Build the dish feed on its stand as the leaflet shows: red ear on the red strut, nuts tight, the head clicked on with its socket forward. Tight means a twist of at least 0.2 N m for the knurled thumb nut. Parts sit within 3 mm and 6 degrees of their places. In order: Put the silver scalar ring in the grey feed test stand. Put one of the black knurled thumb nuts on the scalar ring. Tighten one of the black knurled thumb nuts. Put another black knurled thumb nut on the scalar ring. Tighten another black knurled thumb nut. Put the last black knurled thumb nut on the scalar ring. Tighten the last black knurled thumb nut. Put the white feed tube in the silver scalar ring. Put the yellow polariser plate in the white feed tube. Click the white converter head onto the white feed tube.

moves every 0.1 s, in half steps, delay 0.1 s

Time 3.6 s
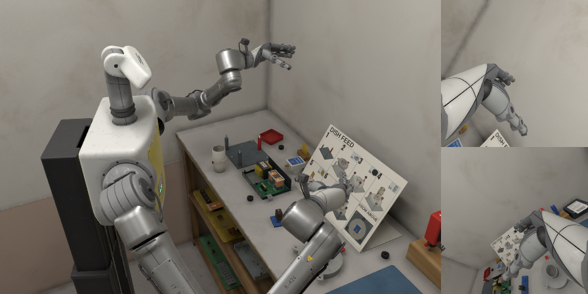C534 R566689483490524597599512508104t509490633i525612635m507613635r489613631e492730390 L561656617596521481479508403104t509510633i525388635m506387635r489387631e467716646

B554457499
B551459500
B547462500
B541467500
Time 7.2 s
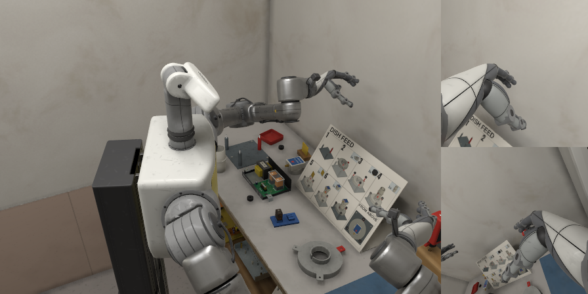C534 R604689453490524597599512507104t509490633i525612635m507613635r489613631e533730359 L605674576586549486469530410087t510501634i526398636m506397635r489457572e511711616

L528582438539518540500t500499500i500501500m500501500r500499500e542478490
L525584438537520540500e544482484
L521586434535522539500e545488480
L513590431534524541500e545498477
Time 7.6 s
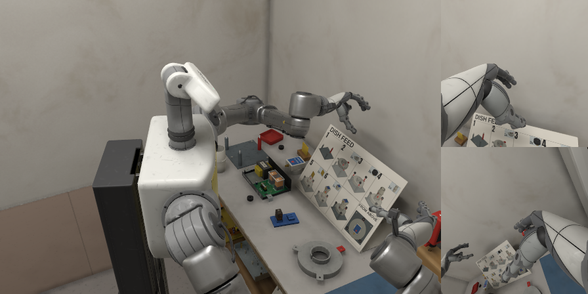C534 R604689453490524597599512507104t509490633i525612635m507613635r489613631e533730359 L611693564568573494449542425083t511499634i526399636m506399635r489456571e520707614

L500594428531528541500e540506473
L490598427528532538500e532510474
L477596427522532536500e523514478
L467594426517532532500e518520478
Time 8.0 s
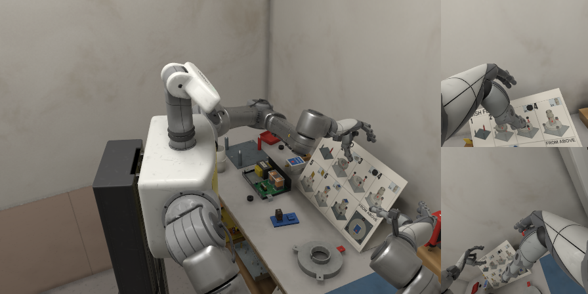C534 R604689453490523597599512507104t509490633i525612635m507613635r489613631e533730359 L610713549545589502425539447084t510499634i526399636m506399635r489456571e528707609

L456592428514532530500
L448590431510532526500
L442588432507532524500
L437586432505532522500e493534484
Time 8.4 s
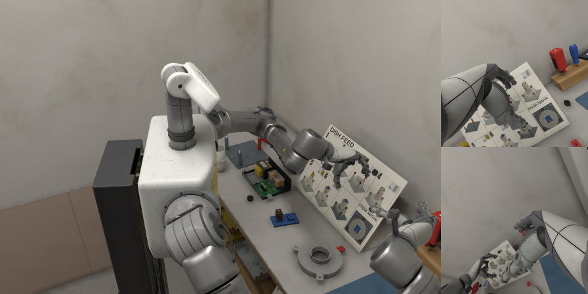C534 R604689453490523597599512507104t509490633i525612635m507613635r489613631e533730359 L602731536528596503410528466084t510499634i526399636m506399635r489456571e530713605

L435584434503532521500e491532485
L434586433501532521500e490534484
L437584435501530521500e491536482
L439578439499530520500e491534480
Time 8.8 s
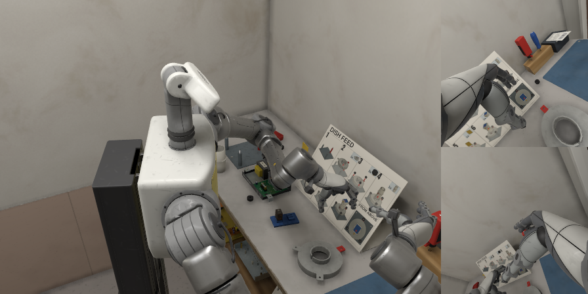C534 R604689453490523597599512507104t509490633i525612635m507613635r489613631e533730359 L588749522514599502402514489084t510499634i526399636m506399635r489456571e528721601

L447574448499526517500e488532483
L456568456499522514500e489528485
L470564470498514509500e485524490
L483558483498508506500
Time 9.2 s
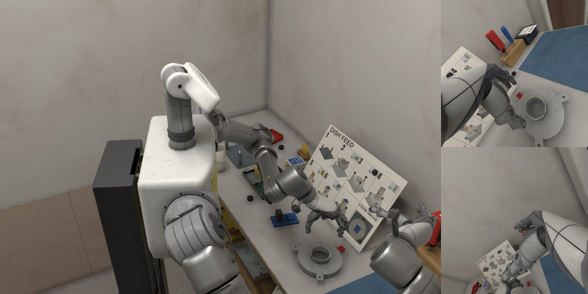C534 R604689453490523597599512507104t509490633i525612635m507613635r489613631e533730359 L576767510501600501400501509084t510499634i526399636m506399635r489456571e526728597

L491546495
L494532501
L499518502
L499510502
